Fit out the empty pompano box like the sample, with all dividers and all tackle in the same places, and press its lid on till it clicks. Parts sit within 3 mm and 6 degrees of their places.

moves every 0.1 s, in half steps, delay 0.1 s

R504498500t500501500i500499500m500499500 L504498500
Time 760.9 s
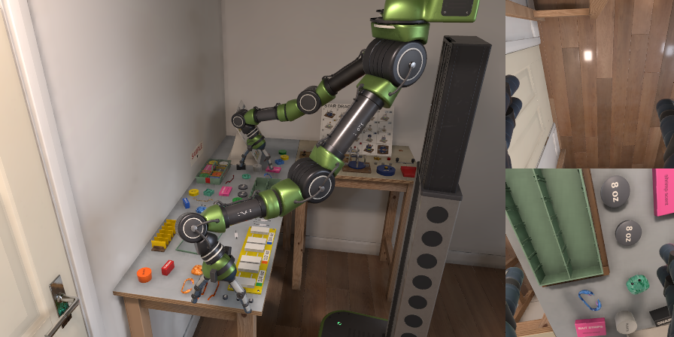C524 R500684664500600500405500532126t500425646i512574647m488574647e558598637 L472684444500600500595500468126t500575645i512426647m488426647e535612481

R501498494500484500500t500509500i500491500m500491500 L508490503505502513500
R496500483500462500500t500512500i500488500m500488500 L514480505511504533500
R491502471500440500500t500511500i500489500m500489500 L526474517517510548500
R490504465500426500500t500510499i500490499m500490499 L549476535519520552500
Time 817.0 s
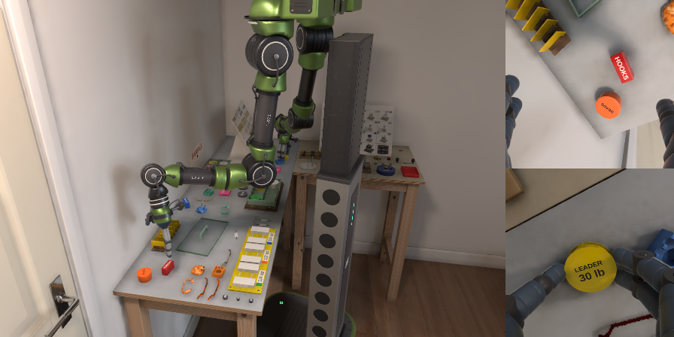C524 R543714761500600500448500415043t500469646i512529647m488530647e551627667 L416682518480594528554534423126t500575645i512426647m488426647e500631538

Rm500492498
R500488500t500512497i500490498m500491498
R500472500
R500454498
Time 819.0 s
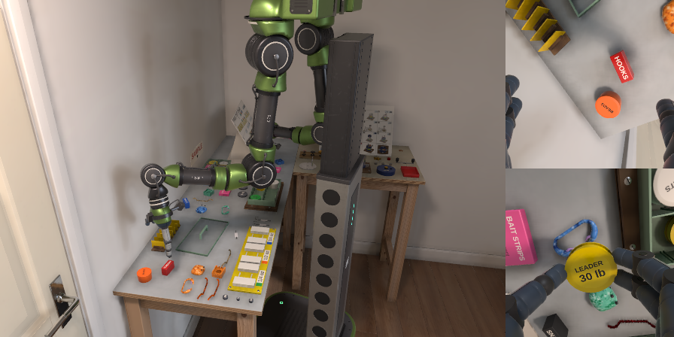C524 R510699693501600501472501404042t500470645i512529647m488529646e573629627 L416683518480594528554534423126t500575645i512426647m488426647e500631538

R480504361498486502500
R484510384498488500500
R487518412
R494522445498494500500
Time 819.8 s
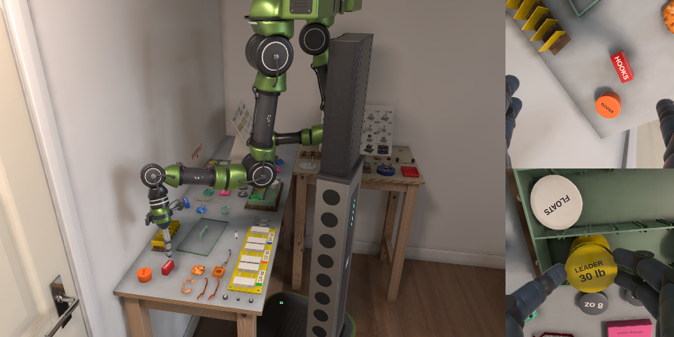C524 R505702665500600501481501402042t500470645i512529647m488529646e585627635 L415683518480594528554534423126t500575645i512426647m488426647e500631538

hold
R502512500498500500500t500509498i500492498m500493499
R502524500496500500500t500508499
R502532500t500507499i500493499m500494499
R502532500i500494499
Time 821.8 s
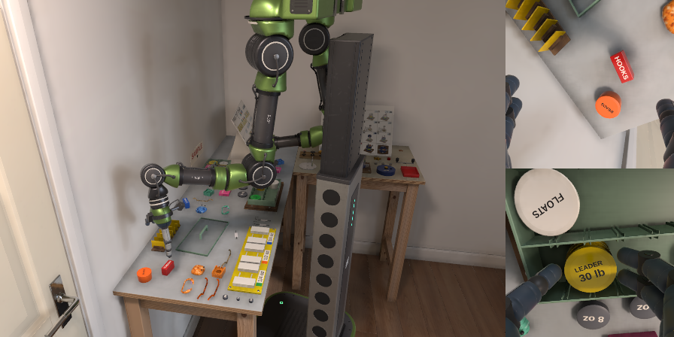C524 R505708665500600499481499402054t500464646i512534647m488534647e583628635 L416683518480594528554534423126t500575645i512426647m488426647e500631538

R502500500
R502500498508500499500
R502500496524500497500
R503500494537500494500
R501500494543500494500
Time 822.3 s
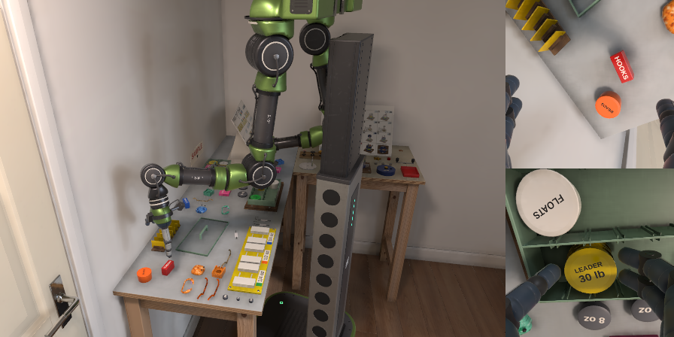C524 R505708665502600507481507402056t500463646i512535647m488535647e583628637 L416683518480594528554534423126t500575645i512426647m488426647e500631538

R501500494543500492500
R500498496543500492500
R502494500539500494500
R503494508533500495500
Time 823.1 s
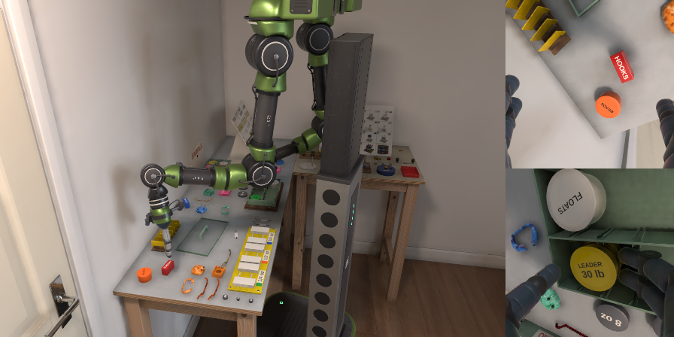C524 R506707668509589544483545412056t500463646i512535647m488536647e575630643 L415683518480594528554534423126t500575645i512426647m488426647e500631538

R506498519
hold
hold
R502500500
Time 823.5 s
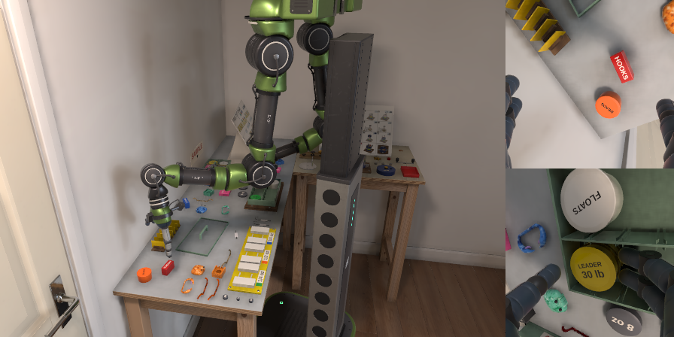C524 R507707671509589544483545412056t500463646i512535647m488536647e576629642 L416683518480594528554534423126t500575645i512426647m488426647e500631538

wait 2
R502490498494502501500
R500476496488502503500
R502452496488500503500
R498434498
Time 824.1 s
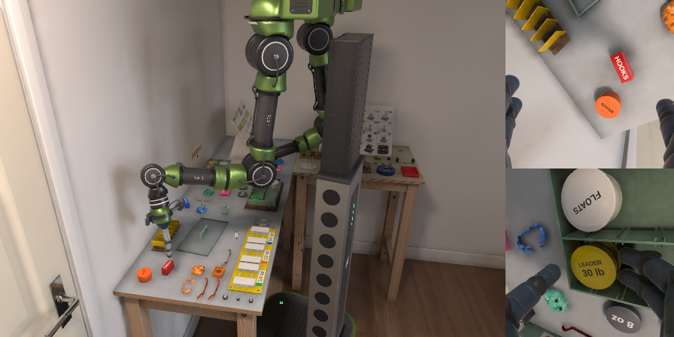C524 R506706671508591541482542411056t500463646i512535647m488536647e578629642 L415683518480594528554534423126t500575645i512426647m488426647e500631538

R475440491490500503500
R445460484484500502500
R410484476476500503500
R384500472471498505500
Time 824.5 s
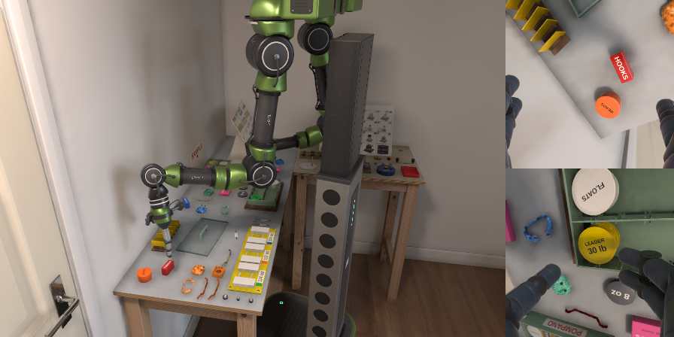C524 R502697670507594534482535408056t500463646i512535647m488536647e579629641 L416682518480594528554534423126t500575645i512426647m488426647e500631538

R371508468467498507500
R369510468467498507500
R379510469467500507500
R392508473471500505500
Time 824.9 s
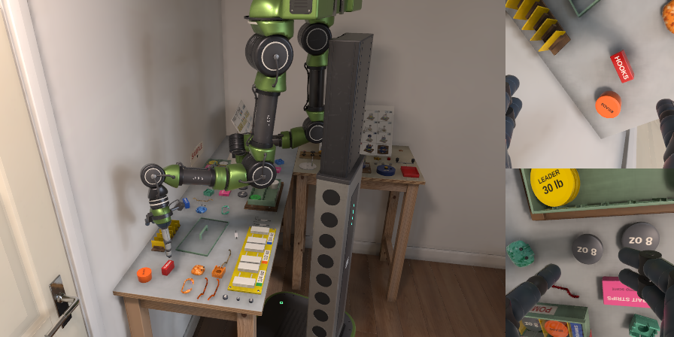C524 R481698664504599517482517403056t500463646i512535647m488536647e561631640 L415683518480594528554534423126t500575645i512426647m488426647e500631538

R414506477477500506500
R437504483483498504500
R465502490
hold
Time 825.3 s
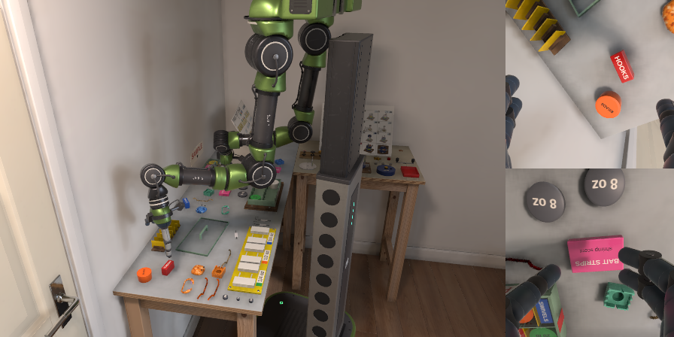C524 R464699660501600502482502402056t500463646i512535647m488536647e546631640 L415683518480594528554534423126t500575645i512426647m488426647e500631539

R498500500498500502500
R502500500
hold
hold
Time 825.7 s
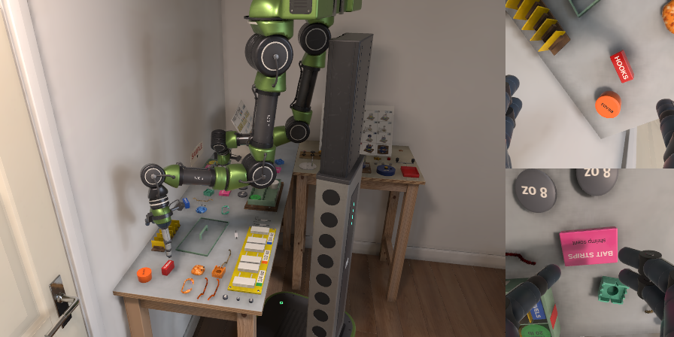C524 R462699660500600500482500402056t500463646i512535647m488536647e544631640 L416683518480594528554534423126t500575645i512426647m488426647e500631538

R502514500t500492500i500508500m500508500
R502528500t500484500i500516500m500516500
R504538500500502500500
R504540500i500510499
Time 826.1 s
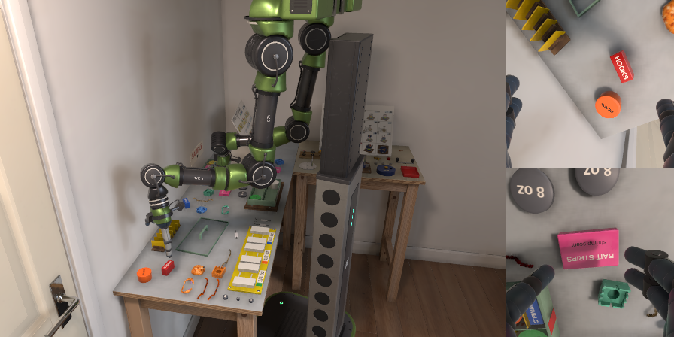C524 R462702660500600500482500402075t500453646i512545647m488545647e544631640 L416683518480594528554534423126t500575645i512426647m488426647e500631538

R502540500
R502540500
R502540500
R504536500
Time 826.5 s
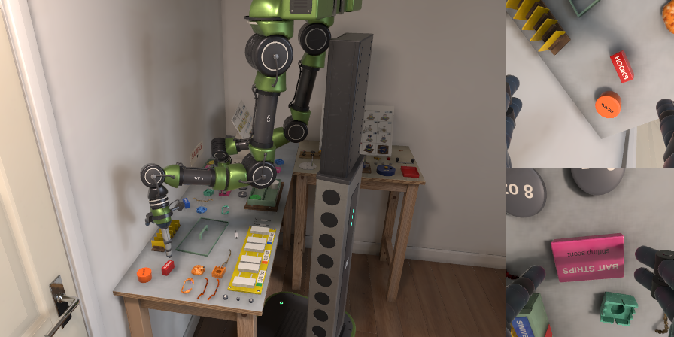C524 R462710660500600500481500402087t500447646i512551646m488551647e542630640 L416683518480594528554534423126t500575645i512426647m488426647e500631538

R502524500
hold
R502502500
hold
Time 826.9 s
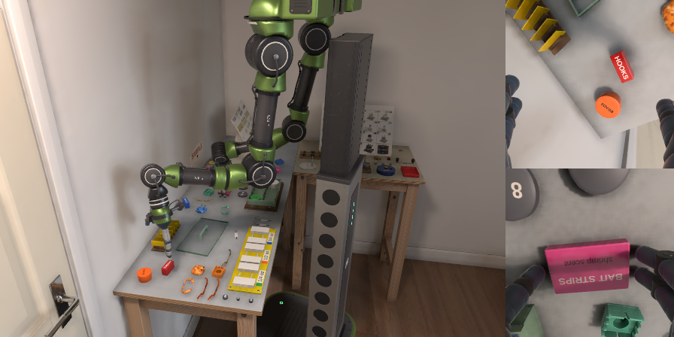C524 R462714660500600500481500402087t500447646i512551646m488551647e541630640 L415683518480594528554534423126t500575645i512426647m488426647e500631538

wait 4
R504498502
hold
hold
hold
Rt500503500i500495500m500496500
Rt500504500
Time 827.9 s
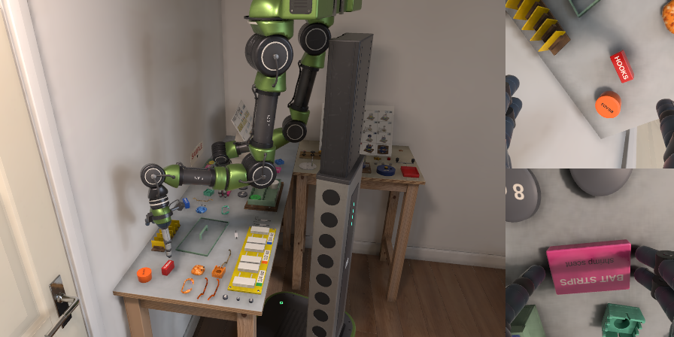C524 R462714660500600500481500402087t500447646i512551646m488551647e541630640 L416683518480594528554534423126t500575645i512426647m488426647e500631538

Rt500504500i500495500m500495500
Rt500504500i500495500m500495500
Rt500504500i500495500m500495500
Rt500504500i500495500m500495500
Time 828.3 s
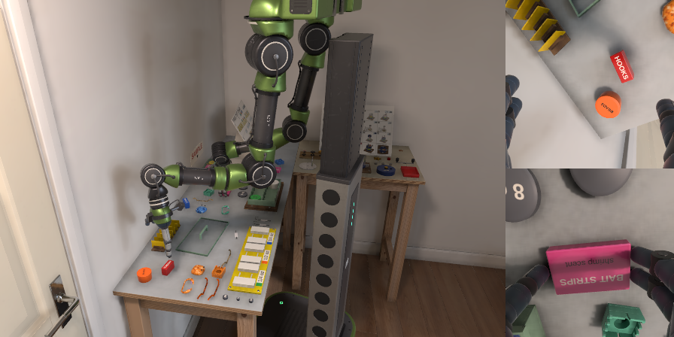C524 R462714660500600500481500402078t500451646i512546646m488547647e541630640 L416683518480594528554534423126t500575645i512426647m488426647e500631538

Rt500504500i500495500m500495500
Rt500501500i500499500m500499500
Rt500505500i500496500m500497500
Rt500510500i500493500m500494500
R502496500t500512499i500491499m500492499
R502482500
R502464500t500512499i500490499m500490499
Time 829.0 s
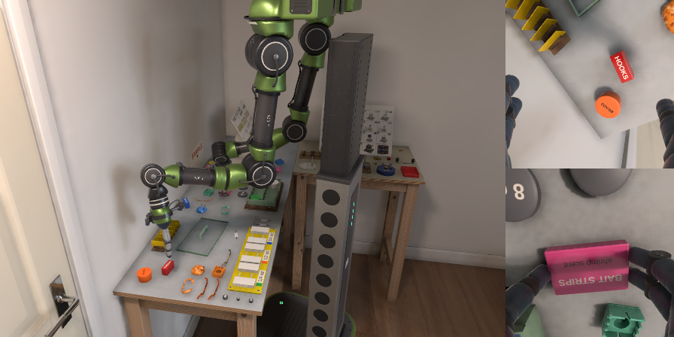C524 R462713660500600500481500402072t500455646i512543646m488543647e541630640 L416683518480594528554534423126t500575645i512426647m488426647e500631538

R502448500
R506438499
R524440499
R549448495
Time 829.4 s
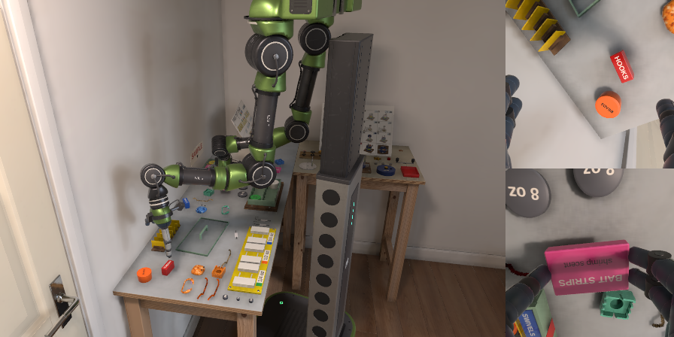C524 R463705660500600500481500402071t500455645i512543646m488543646e543630640 L416683518480594528554534423126t500575645i512426647m488426647e500631538

R585466493
R614482490
R632494488
R636498486
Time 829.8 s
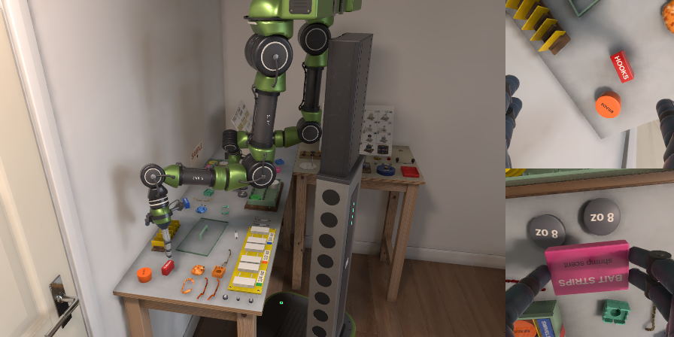C524 R477699658500600500481500402071t500455645i512543646m488543646e557631640 L415683518480594528554534423126t500575645i512426647m488426647e500631538

R626502487
R610506489
R581514492
R557520496
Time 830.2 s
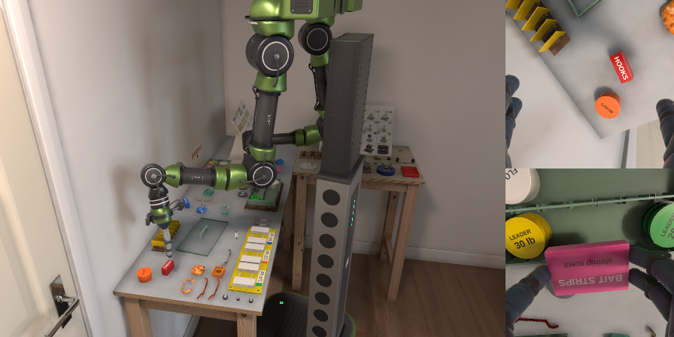C524 R498700655499600500481500402071t500455645i512543646m488543646e578629640 L416682518480594528554534423126t500575645i512426647m488426647e500631538

R530516497
hold
R504502498
hold
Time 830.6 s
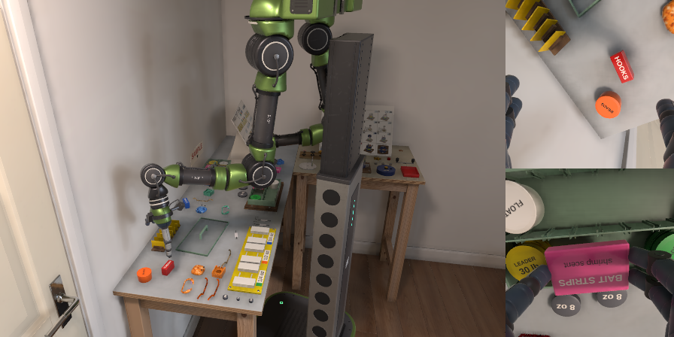C524 R503702655500600500481500402071t500455645i512543646m488543646e584627641 L416683518480594528554534423126t500575645i512426647m488426647e500631538

hold
R502508498508502497500t500509500i500492500m500492500
R502516496519502496500t500508500i500493500m500493500
R501522494526502497500t500507500m500494500
R501522494529500495500i500494500
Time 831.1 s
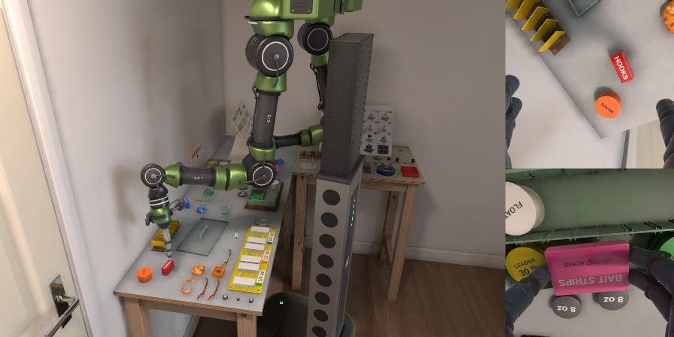C524 R503703654501600504480505402072t500454646i512543646m488543647e583628642 L416682518480594528554534423126t500575645i512426647m488426647e500631538

R501522494529500495500t500506500
R501522494527500495500m500495500
R502516496520500498500
R502506498510500499500i500495500
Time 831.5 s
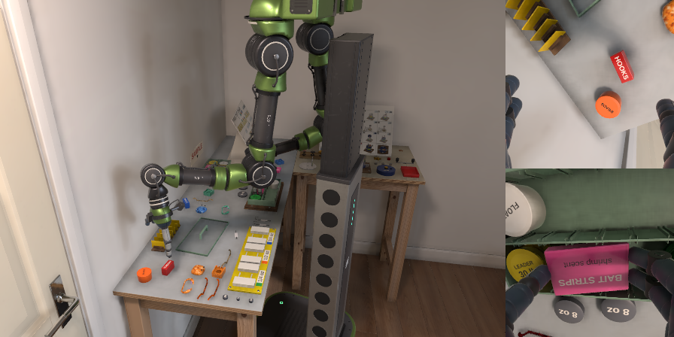C524 R503707654504598522481522404072t500454646i512543647m488543647e577629644 L416683518480594528554534423126t500575645i512426647m488426647e500631538

Rt500506500
hold
hold
Rt500503500i500497500m500498500
Rt500501500i500499500m500499500
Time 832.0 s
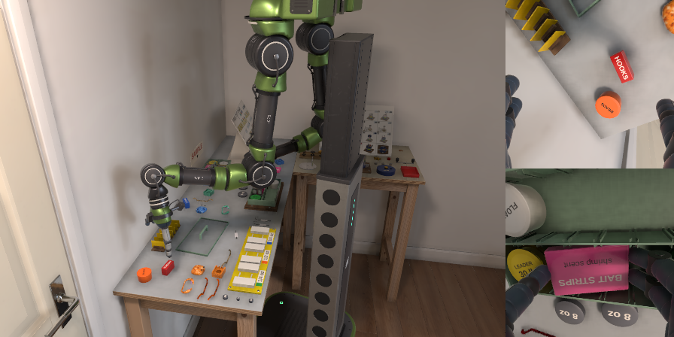C524 R503708654505596526481526405073t500454646i512543647m488544647e575630645 L416683518480594528554534423126t500575645i512426647m488426647e500631538

Rt500498500i500502500m500502500
Rt500497500i500503500m500503500
R502500500
hold
R502494500i500502500m500502500
R502482500
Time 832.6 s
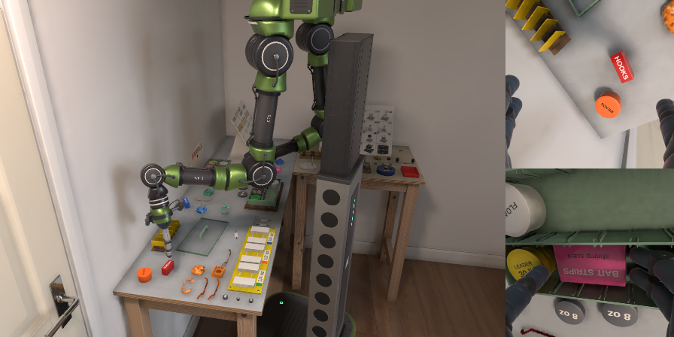C524 R503708654505596526481526405078t500451646i512546647m488546647e575630645 L416683518480594528554534423126t500575645i512426647m488426647e500631538

R502472500
R504464500
R504458500
R504452500
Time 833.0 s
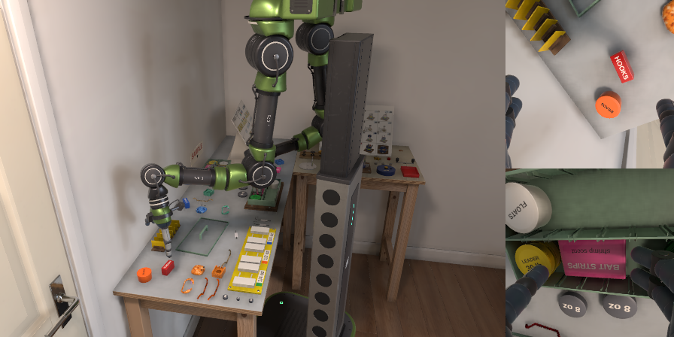C524 R503704654505596526481526405079t500451646i512547647m488547647e576629645 L416683518480594528554534423126t500575645i512426647m488426647e500631538

R488456499494500501500
R460470496484500502500
R432488495476500503500
R412504493467500505500
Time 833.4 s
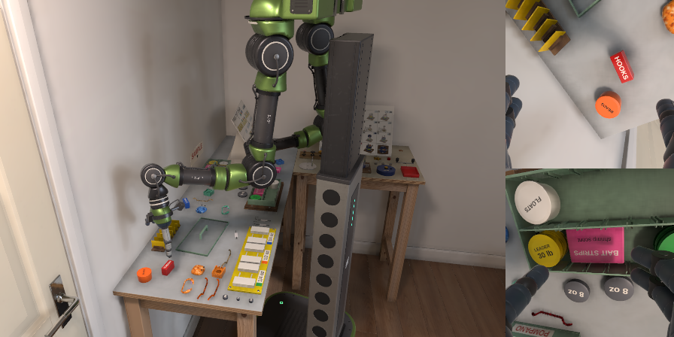C524 R502698653505597524481524405080t500451646i512547647m488548647e577629645 L416682518480594528554534423126t500575645i512426647m488426647e500631538

R414512493469500507500
R426514494473500505500
R450510497481498504500
hold
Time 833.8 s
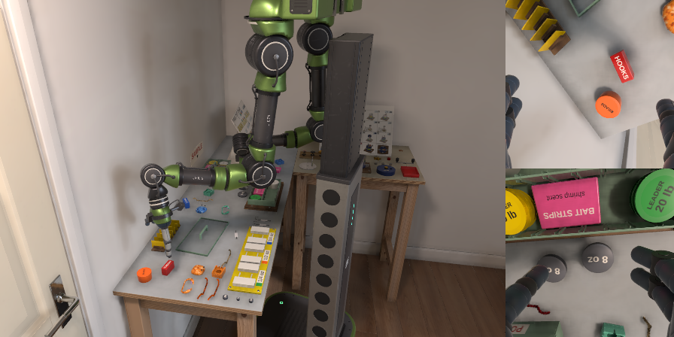C524 R486699652501600504480505402080t500451646i512547647m488548647e567631641 L415683518480594528554534423126t500575645i512426647m488426647e500631538

hold
R502500500
hold
hold
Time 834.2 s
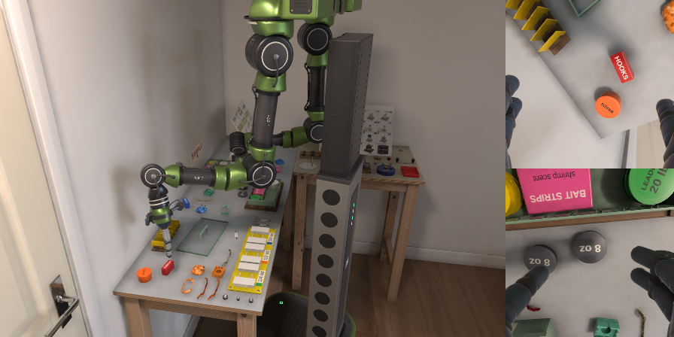C524 R483699652500600500481500402080t500451646i512547647m488548647e565631640 L416682518480594528554534423126t500575645i512426647m488426647e500631538

R502520500t500504500i500496500m500496500
R502540498t500511500i500490500m500489500
R504558498t500503500i500497500m500498500
R504562500t500502500i500498500m500498500
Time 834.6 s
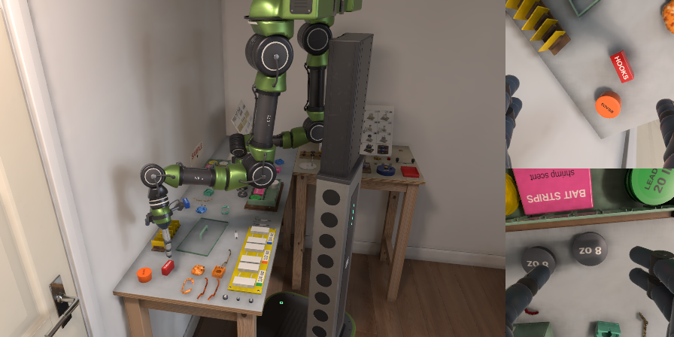C524 R483703652501600500481500402073t500454646i512544647m488544647e564631640 L415683518480594528554534423126t500575645i512426647m488426647e500631538

R502556500t500501500i500499500m500499500
R502544500t500505500i500496500m500495500
R502526500t500503500i500497500m500497500
Ri500499500m500499500
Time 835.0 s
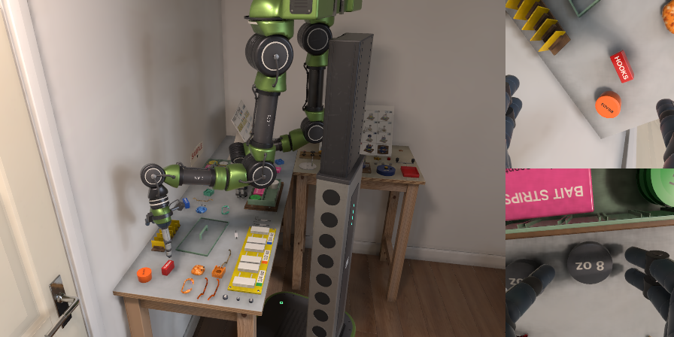C524 R483713652501600500481500402066t500458646i512541647m488541647e562631640 L416683518480594528554534423126t500575645i512426647m488426647e500631538

Rt500505499i500496499m500496499
R502500500t500502500i500499500m500499500
Rt500505500i500496500m500496500
Rt500499500i500499500m500499500
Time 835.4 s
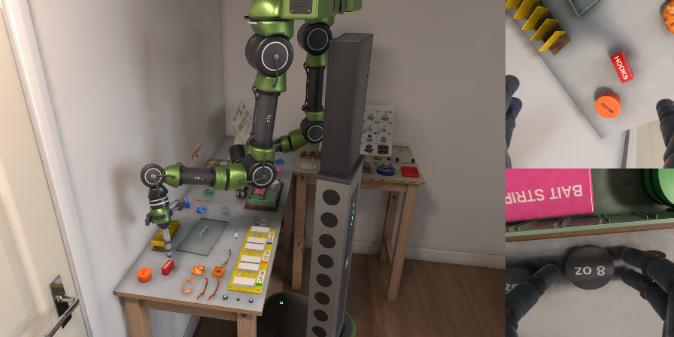C524 R483714652500600500481500402058t500462645i512538646m488538646e561631640 L416683518480594528554534423126t500575645i512426647m488426647e500631538

Rt500505500i500495500m500495500
Rt500505500i500495500m500495500
Rt500505500i500495500m500495500
Rt500505500i500495500m500495500
Rt500505500i500495500m500495500
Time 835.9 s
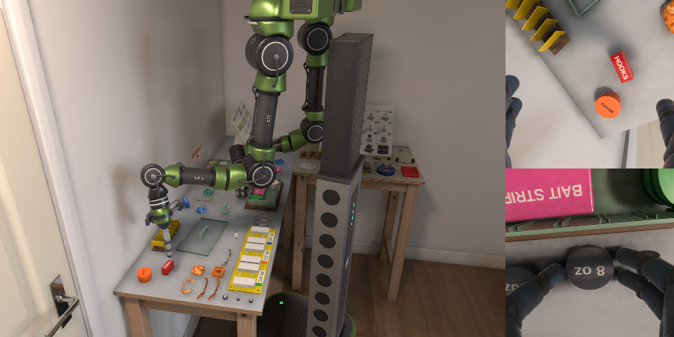C524 R483714652500600500481500402049t500467646i512533647m488533647e561631640 L416683518480594528554534423126t500575645i512426647m488426647e500631538

Rt500502500i500495500m500495500
Rt500499500i500495500m500495500
Rt500501500i500499500m500499500
Rt500507498i500496499m500496499
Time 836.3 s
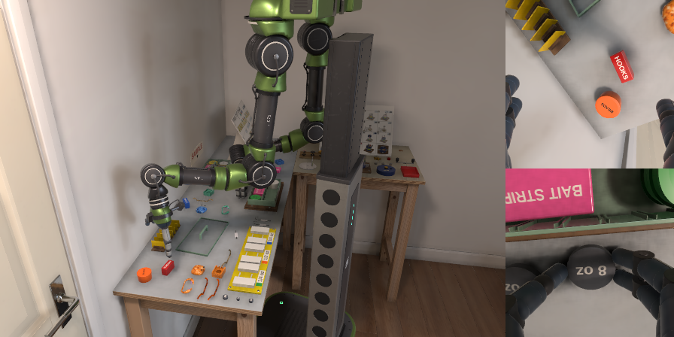C524 R483714652500600500481500402043t500469646i512529647m488529647e561631640 L416683518480594528554534423126t500575645i512426647m488426647e500631538

Rt500514496i500493498m500493498
Rt500518495i500489497m500489497
hold
R502488500t500515496i500488497m500488497
R502466500
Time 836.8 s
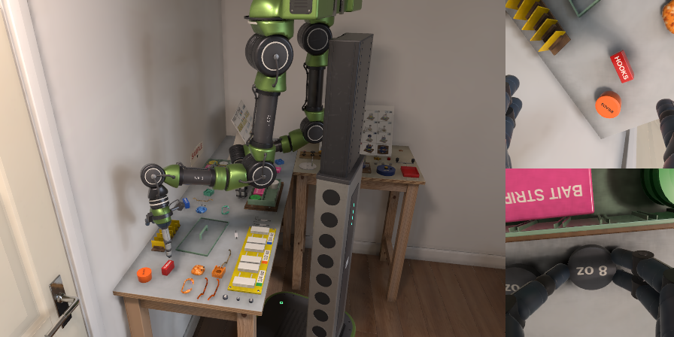C524 R483714652500600500481500402039t500472645i512528646m488529646e561631640 L416683518480594528554534423126t500575645i512426647m488426647e500631538

R502440500
R504422500
R520424500
R547442497
